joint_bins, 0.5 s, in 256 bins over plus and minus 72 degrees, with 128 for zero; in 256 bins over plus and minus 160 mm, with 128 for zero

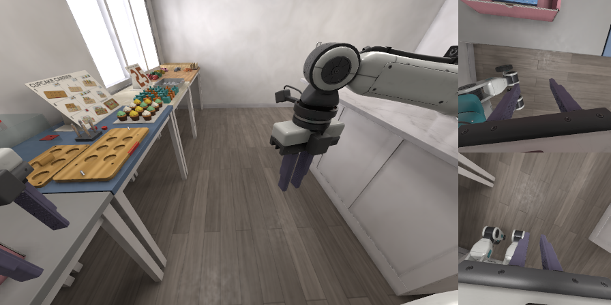R joints 117 60 -96 121 111 -98 62, 360 -249 147, -1 0 -100, -1 -100 0, 26. L joints 124 60 -104 120 -68 95 -31, 362 250 148, 0 0 -100, 100 -1 0, 72. Torso joints 296. Base. Camera 153 -26 440, 77 -24 -60, -29 -96 0

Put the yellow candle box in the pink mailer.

128 128 128 127 128 128 128 52 128 128 128 127 128 128 128 143 128 64 128 128
